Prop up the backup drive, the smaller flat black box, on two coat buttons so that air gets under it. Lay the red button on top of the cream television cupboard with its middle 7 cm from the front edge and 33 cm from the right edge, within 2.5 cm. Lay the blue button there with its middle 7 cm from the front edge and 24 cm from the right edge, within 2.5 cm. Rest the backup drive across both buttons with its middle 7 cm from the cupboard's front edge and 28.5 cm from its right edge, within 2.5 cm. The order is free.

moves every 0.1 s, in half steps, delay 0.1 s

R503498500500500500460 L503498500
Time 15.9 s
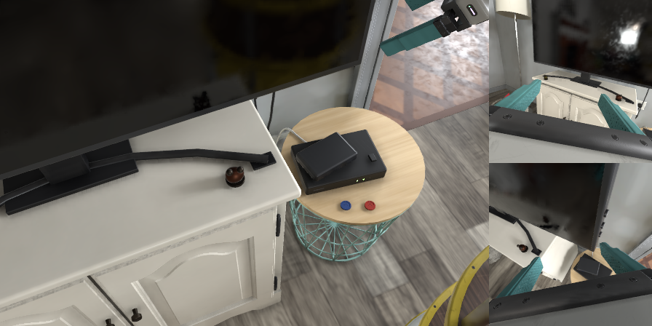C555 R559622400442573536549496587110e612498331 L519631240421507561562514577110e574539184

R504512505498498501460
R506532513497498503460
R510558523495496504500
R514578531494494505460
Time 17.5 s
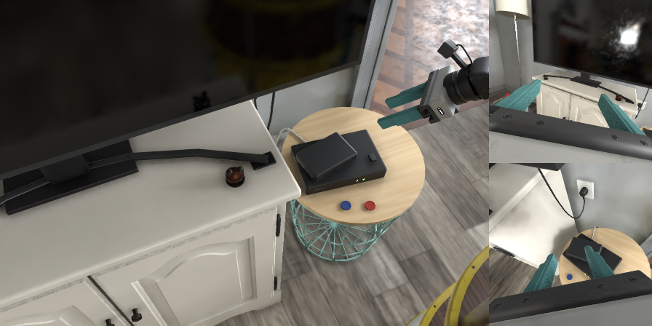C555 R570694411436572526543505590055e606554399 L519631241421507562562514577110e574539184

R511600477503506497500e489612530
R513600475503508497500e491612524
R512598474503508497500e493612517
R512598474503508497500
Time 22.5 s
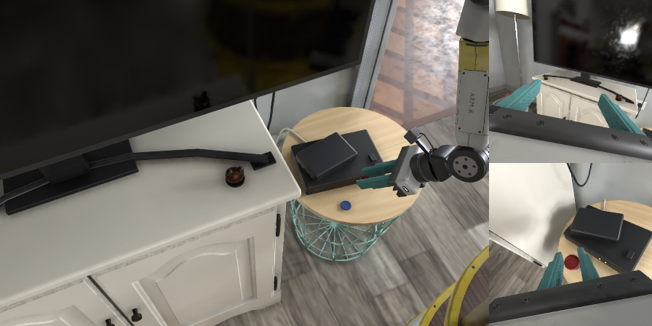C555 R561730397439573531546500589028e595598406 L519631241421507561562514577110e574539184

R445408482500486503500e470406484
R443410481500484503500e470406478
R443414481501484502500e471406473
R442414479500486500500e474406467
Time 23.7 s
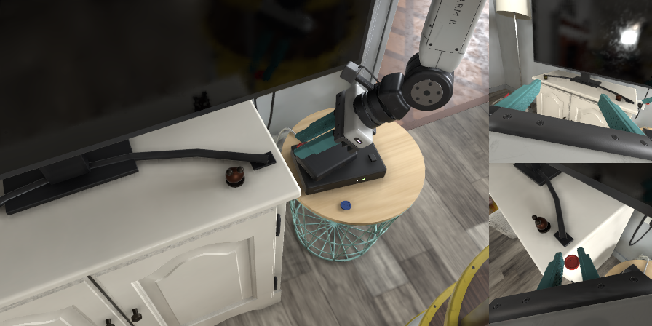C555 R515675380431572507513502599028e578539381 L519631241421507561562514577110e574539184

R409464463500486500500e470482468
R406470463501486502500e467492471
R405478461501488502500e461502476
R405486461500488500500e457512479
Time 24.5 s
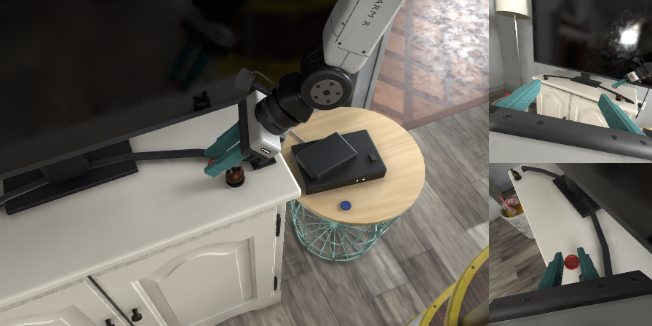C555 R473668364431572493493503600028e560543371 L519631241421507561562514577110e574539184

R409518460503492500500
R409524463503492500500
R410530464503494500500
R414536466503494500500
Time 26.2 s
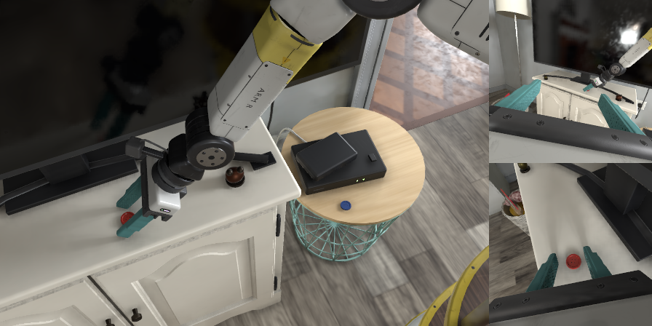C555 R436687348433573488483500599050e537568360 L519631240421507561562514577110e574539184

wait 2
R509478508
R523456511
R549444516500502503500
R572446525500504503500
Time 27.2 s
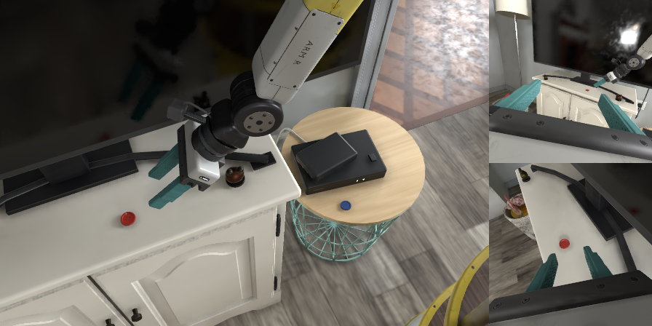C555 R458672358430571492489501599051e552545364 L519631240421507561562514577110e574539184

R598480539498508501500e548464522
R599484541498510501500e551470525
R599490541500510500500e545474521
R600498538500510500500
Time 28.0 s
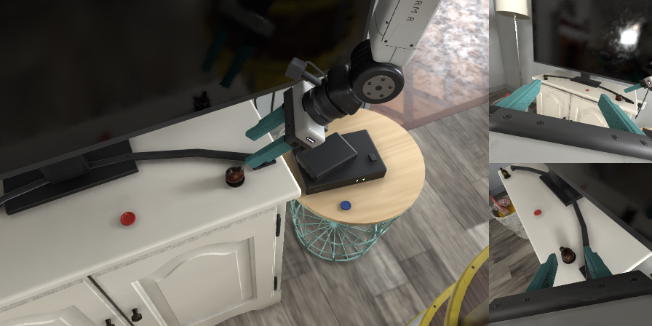C555 R499669375429570501503501600051e568536372 L519631241421507562562514577110e574539184

R595538536499512498500
R591546534499512498500
R584556533500512500500
R577566528500512497500
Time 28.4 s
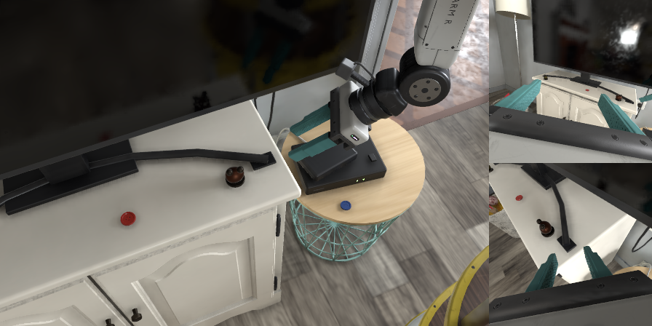C555 R522679384430571508513501599051e575545384 L519631241421507562562514577110e574539184

R569578525500512497500e509580550
R562584523500512500500
R555590521500512500500
R549592516500512497500
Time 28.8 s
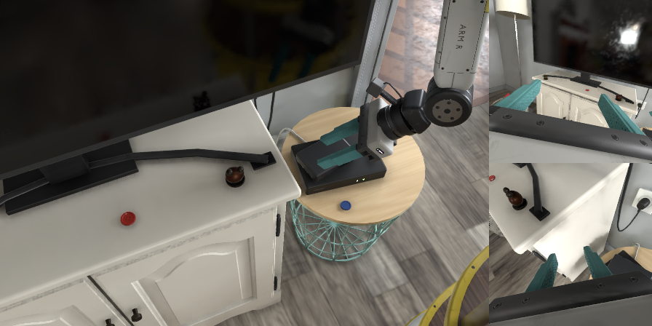C555 R537697389431571514522501598051e578565395 L519631241421507562562514577110e574539184

R546594516500512497500
R544596514502512499500e515604527
R543596513502512499500
R542596514502512499500
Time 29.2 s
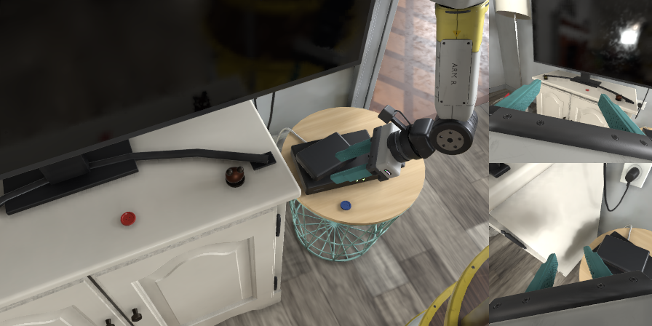C555 R547719393434572521531501595051e580588401 L519631241421507562562514577110e574539184

R540596513500512497500
R540596513499512498500
R540594513500512500500
R538586510502510499500
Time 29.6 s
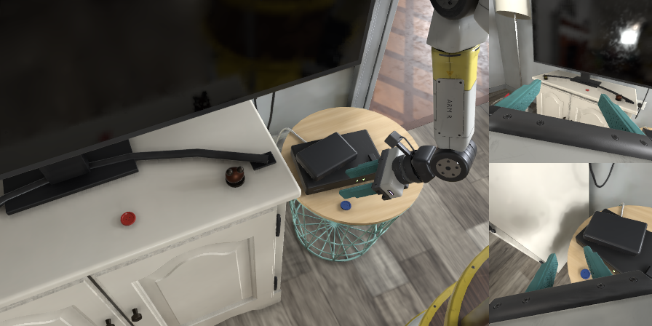C555 R555741396437573526539501592051e585611401 L519631241421507561562514577110e574539184

R529568506502508499500
R521550506502506499500e520548493
R511526504
hold
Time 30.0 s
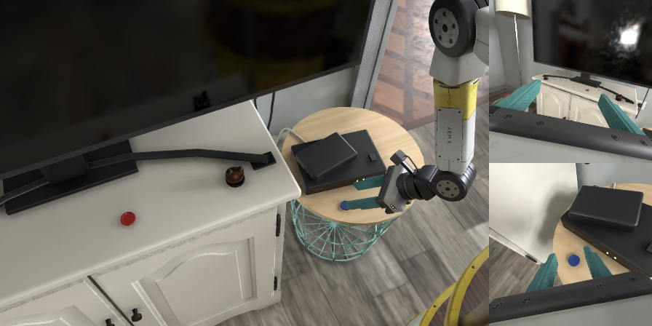C555 R561755398438573530544500590051e590622400 L519631241421507561562514577110e574539184

hold
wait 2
R502498499
hold
hold
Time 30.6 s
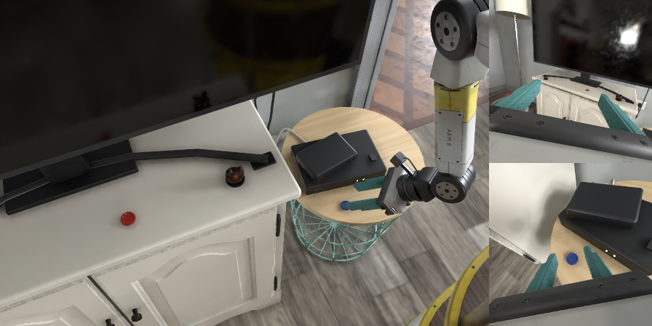C555 R561755398439573530544500590051e590622400 L519631241421507561562514577110e574539184

R496512501
R490526504
R484536506
R482540507
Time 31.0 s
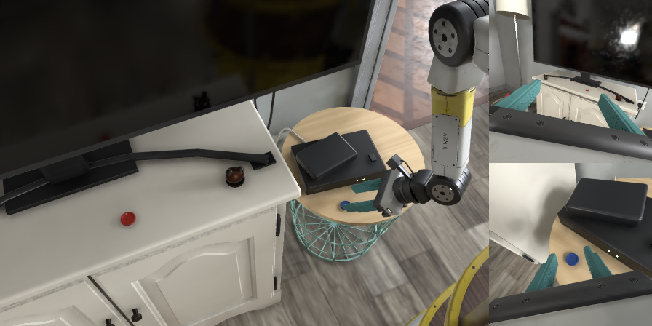C555 R558760398439573530543500590051e589626398 L519631241421507561562514577110e574539184

R485534508
R488524505
R496512501
R500502500
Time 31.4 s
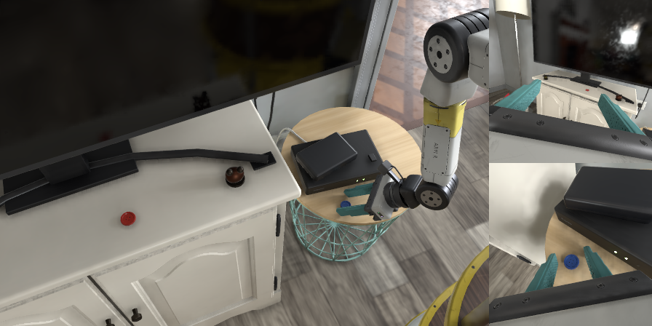C555 R556766400439573530543500590051e588631396 L519631241421507561562514577110e574539184

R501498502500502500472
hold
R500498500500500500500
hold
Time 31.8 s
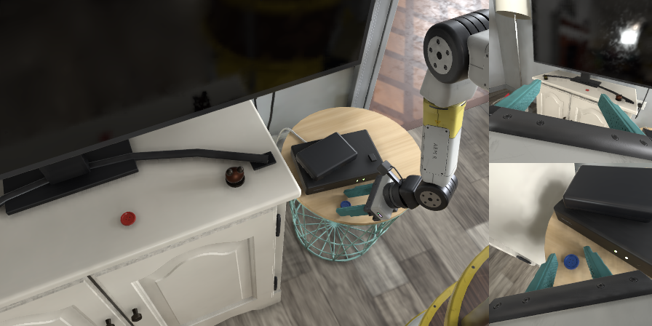C555 R556766400439573530544500590051e588631396 L519631241421507561562514577110e574539184

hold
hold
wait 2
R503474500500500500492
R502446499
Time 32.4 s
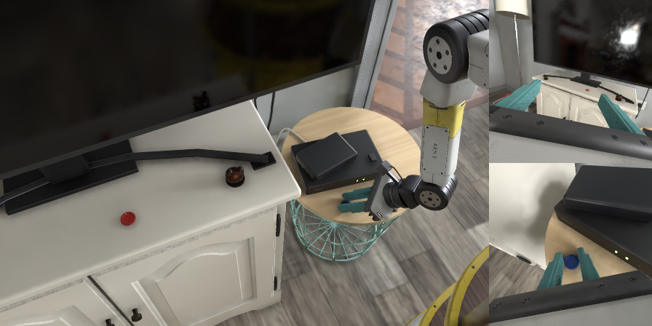C555 R556766400439573530544500590028e588629397 L519631241421507561562514577110e574539184

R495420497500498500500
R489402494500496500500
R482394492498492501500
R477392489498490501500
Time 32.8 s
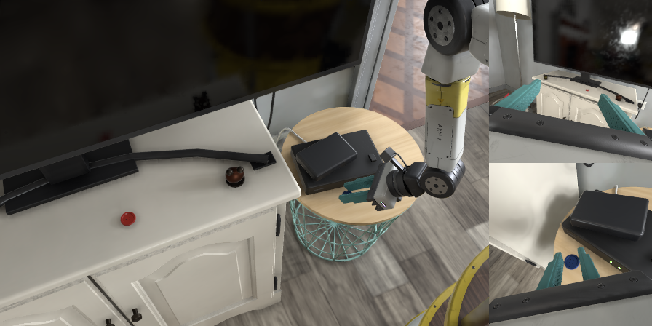C555 R554747399439574529542500591029e584610401 L519631241421507561562514577110e574539184

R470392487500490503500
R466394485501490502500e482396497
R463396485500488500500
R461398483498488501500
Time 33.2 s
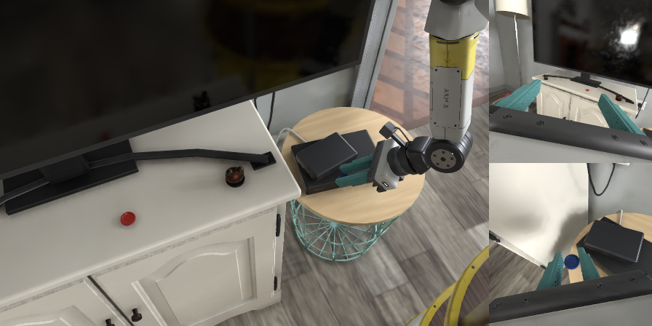C555 R548727397437573525536500593029e581592401 L519631241421507561562514577110e574539184

R460400482498488501500
R456400480500488503500
R453400480501488502500e491396465
R449402478500488500500
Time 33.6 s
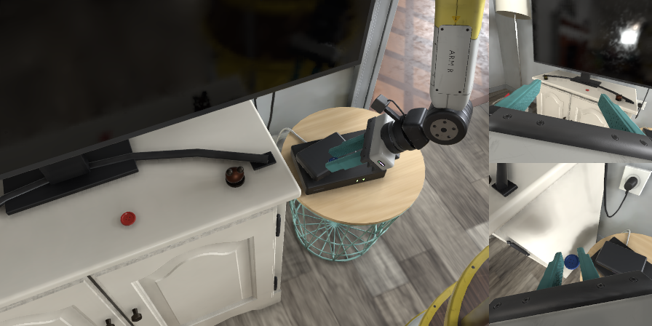C555 R539704393434573519528500596028e577569396 L519631241421507561562514577110e574539184

R444408475498488501500
R438414472500486503500
R430422468500486503500
R422432465498488501500e489440451
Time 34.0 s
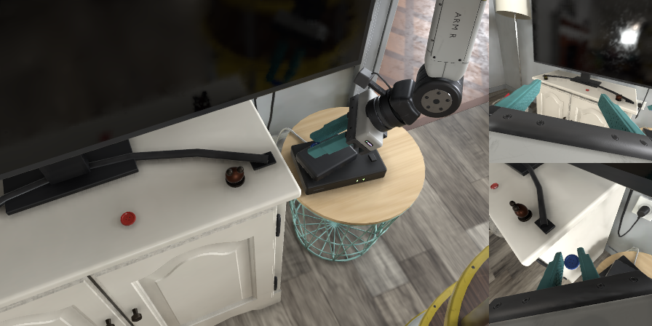C555 R524682387432572512517500599028e574543382 L519631241421507561562514577110e574539184

R415444463501488502500e485454455
R409452460501488502500
R405460458500488503500
R404470457498488501500
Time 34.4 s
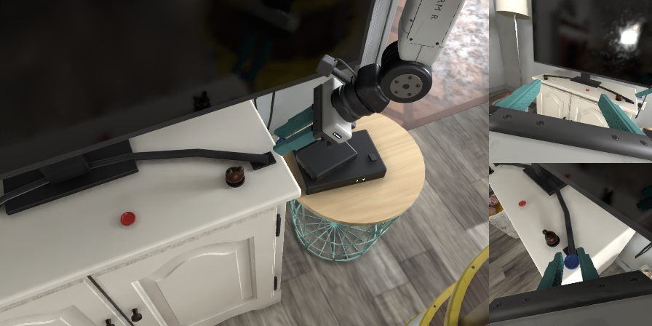C555 R504670378431572505508500600028e570535373 L519631241421507561562514577110e574539184

R402480458500488500500
R401490456501488502500e459514477
R404506457501490502500e451530484
R407520457500490500500
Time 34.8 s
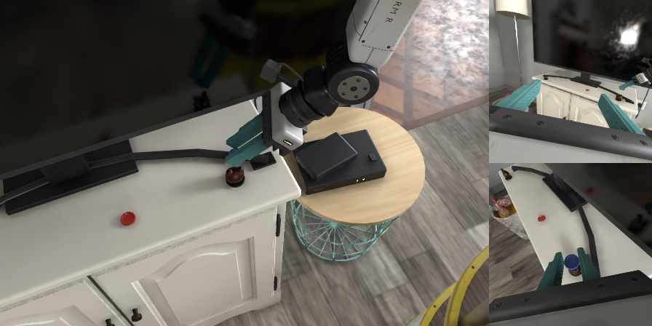C555 R482667369430572499499500600028e561538368 L519631240421507561562514577110e574539184

R411534459500490497500
R416546462502492499500
R431556467502494499500
R451560477
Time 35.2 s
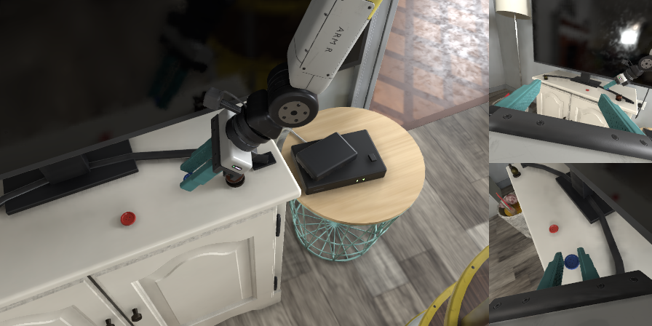C555 R462677360432573494492500600028e548550364 L519631240421507561562514577110e574539184

R472550490
R490536495e480540501
R497518497e493522504
Re496508498
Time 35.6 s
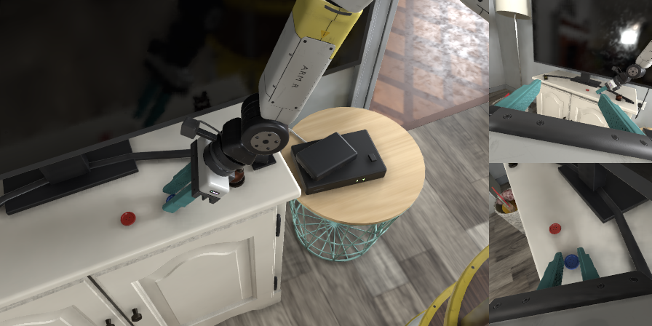C555 R457687357432573494491500600028e543558363 L519631241421507561562514577110e574539184

R500500500500498500500
hold
hold
R503498500500500500523
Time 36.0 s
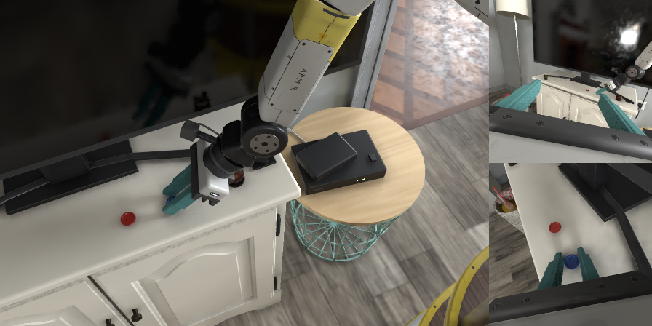C555 R456687357432573493491500600028e543559364 L519631240421507561562514577110e574539184

hold
hold
hold
hold
hold
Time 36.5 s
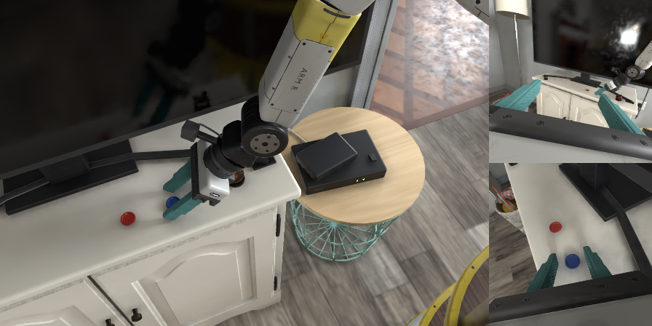C555 R457687357432573493491500600051e543559364 L519631240421507561562514577110e574539184

hold
hold
R508478501
R520454504501500502500
R543440510501496504500
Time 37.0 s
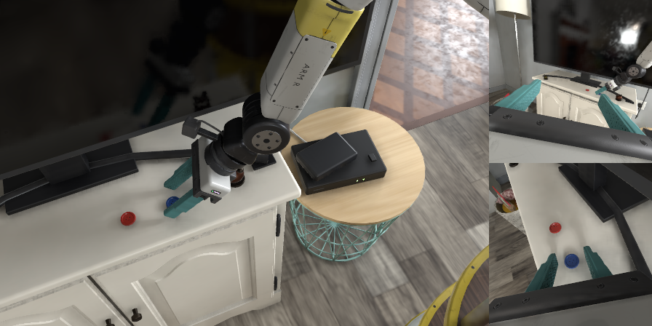C555 R458682358432573494491500600051e545554363 L519631241421507561562514577110e574539184

R568438517501492504500
R584444523502492506500
R590456524501490507500e570460540
R596470528501490507500e573474547
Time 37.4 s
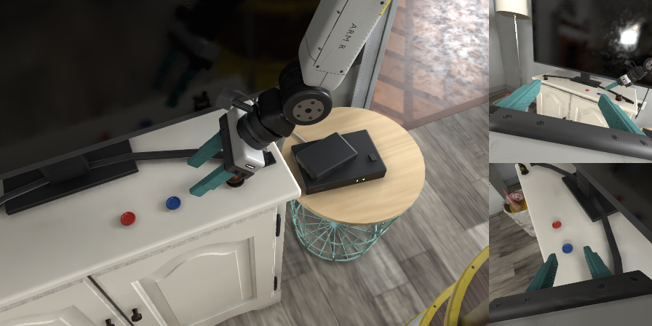C555 R475671363429570491485498599051e559542370 L519631240421507561562514577110e574539184

R600482532501490504500e571482544
R600496529501490504500e564492543
R601506531500490503500
R600516532500490503500
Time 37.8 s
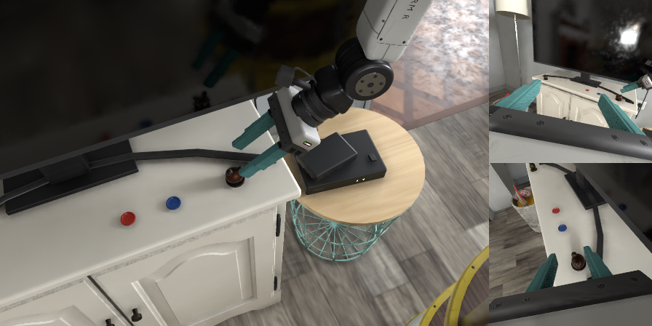C555 R497669370428568487478496597051e574539379 L519631241421507562562514577110e574539184

R598524534501490502500
R597532532501490502500
R593538533501492502500e548534546
R587546533500492500500
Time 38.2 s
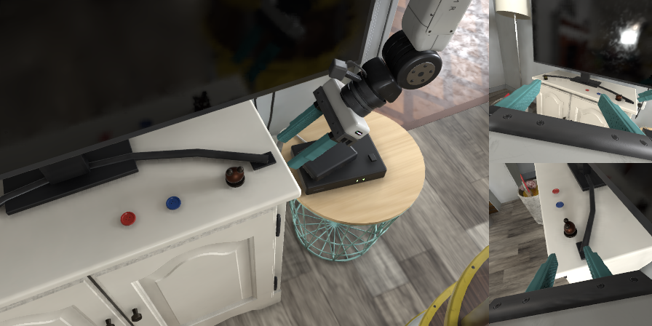C555 R518676377428567482471495596051e585544388 L519631241421507562562514577110e574539184

R584554535501492502500
R578562535503492500500
R573566537503492500540
R568570541503492500540
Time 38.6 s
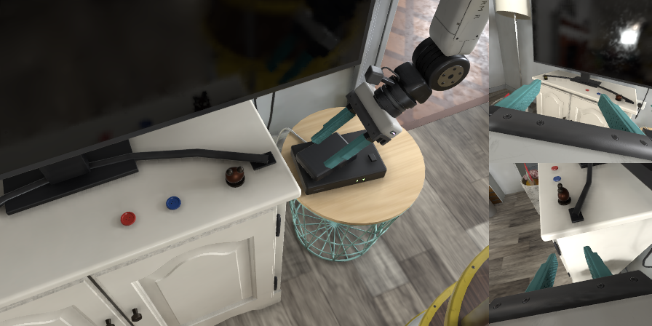C555 R536690385429567479465493594051e592557397 L519631241421507562562514577110e574539184

R565572544504492499540
R559570549504492499540
R555570553503492497529
R549572559503492497500
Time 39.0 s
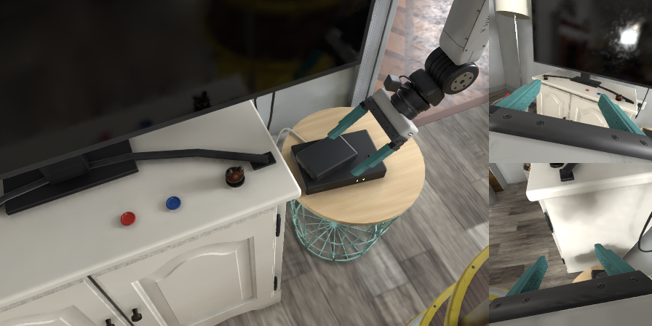C555 R549706396431568476459491591103e597573404 L519631241421507561562514577110e574539184

R542572564502492496500
R535568570500492494500
R523564575502492493500
R511560583502492490500
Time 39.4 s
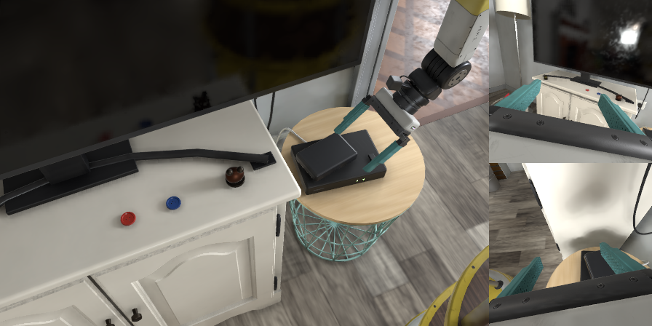C555 R556720410435570471453493588110e597586406 L519631241421507561562514577110e574539184

R501556587499492487500
R496550583499494487500
R493544578501494489500
R492532560501496492500
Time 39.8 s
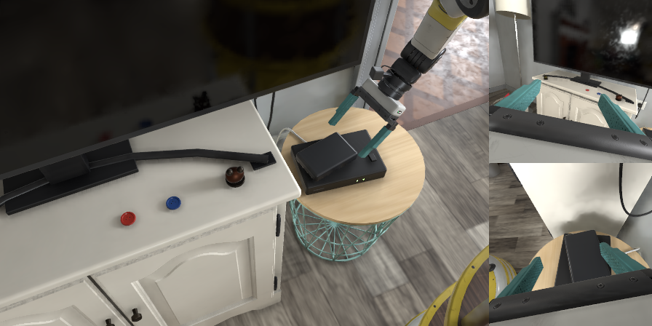C555 R556732428443575467448498585110e593604405 L519631241421507561562514577110e574539184

R494520542500498494500
R496508522
R498500507502500499500
hold
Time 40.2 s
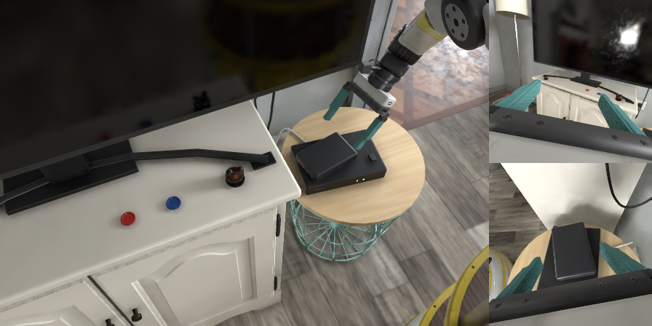C555 R555737436447578465445501584110e593617402 L519631241421507561562514577110e574539184

hold
R493514492
R484530485501502502500
R476542479
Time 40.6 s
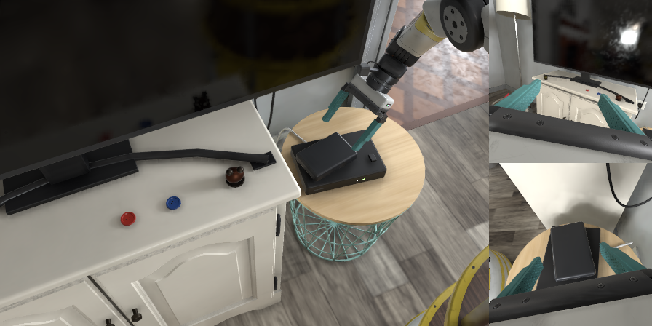C555 R553740434447578466446500584110e592620401 L519631241421507561562514577110e574539184

R472546480
R472546480
R474540483
R478534484
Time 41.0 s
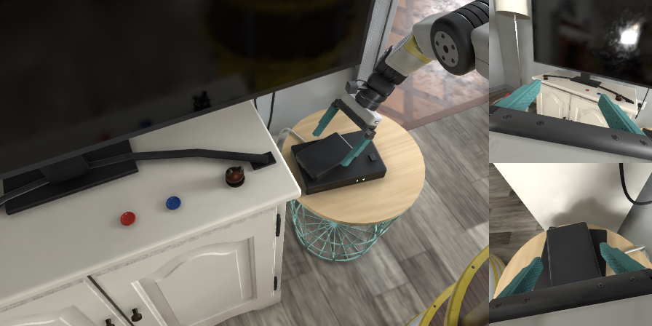C555 R547750430447578466446500584110e590630398 L519631241421507561562514577110e574539184

R482526489
R490514495
hold
R502498499
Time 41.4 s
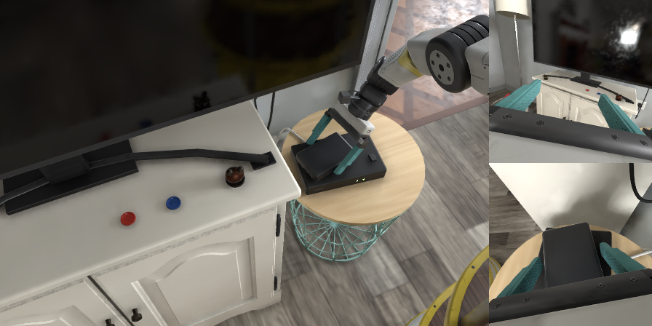C555 R544754429447578466446500584110e590634395 L519631241421507561562514577110e574539184

R502498499500500500469
hold
hold
hold
hold
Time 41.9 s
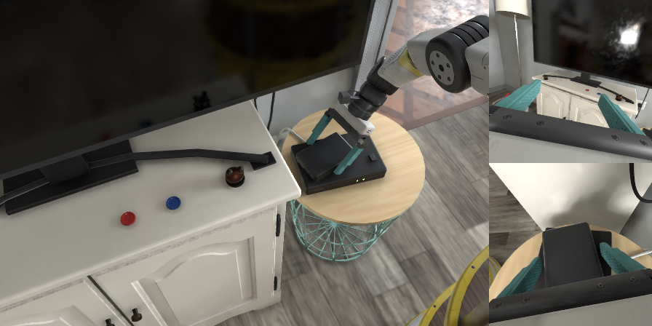C555 R544754428447578466446500584095e590634395 L519631241421507561562514577110e574539184

hold
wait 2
R503474495
R505452488
R510434462500496500500
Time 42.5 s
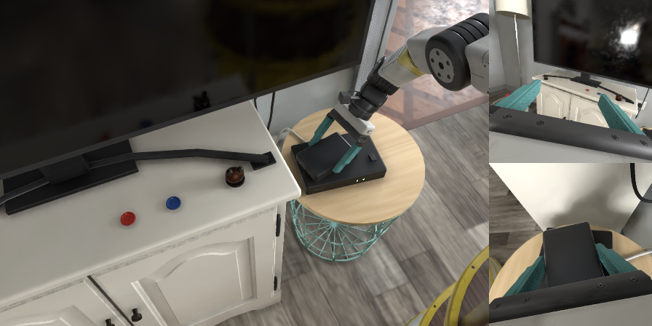C555 R545751428447578466446500584095e588626398 L519631241421507561562514577110e574539184

R519430433500492500500
R523428416500492500500
R522430412498492501500e485398508
R520430413498492501500
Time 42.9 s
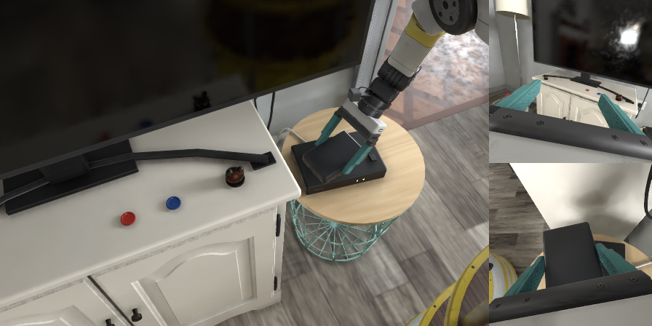C555 R548739416448578465444499583095e585606402 L519631241421507561562514577110e574539184

R518426418500492500500
R514418424499494498500
R507412432497494500500
R500404442
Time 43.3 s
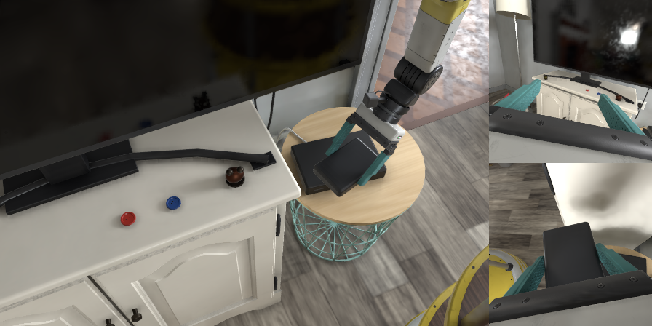C555 R552723398450579463440499580095e584584402 L519631241421507561562514577110e574539184

R495400449497496500500
R489398454
R484400458
R474400461497500500500
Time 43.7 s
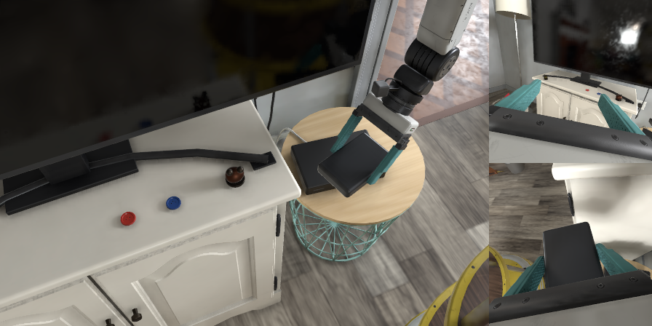C555 R550699385452578461438500578095e583557394 L519631241421507561562514577110e574539184

R464402465497502500500
R451408466498502501500
R439418466500502503500
R426430467498504501500
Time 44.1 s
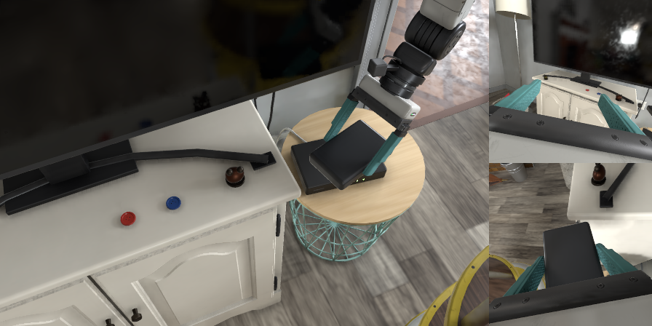C555 R540679377451578461439501579095e580539382 L519631241421507561562514577110e574539184

R417442466498504501500
R410454464500506503500
R406462465501506502500
R403470465500506500500
